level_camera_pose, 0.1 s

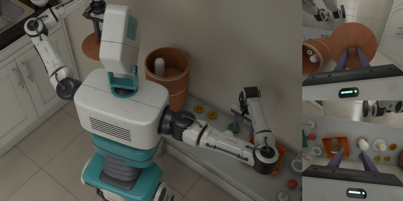R 364 1409 1008, 4 100 4, -76 0 65, 66. L -272 1214 1429, 0 100 0, -92 0 40, 37. Base. Camera 1596, -3 76 65, 100 3 0
R591852502504600504424500565066 L432803607500600500408500540037 B500500500

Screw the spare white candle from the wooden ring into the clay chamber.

R583856508501600501425500566066 L432803607500600500408500540000
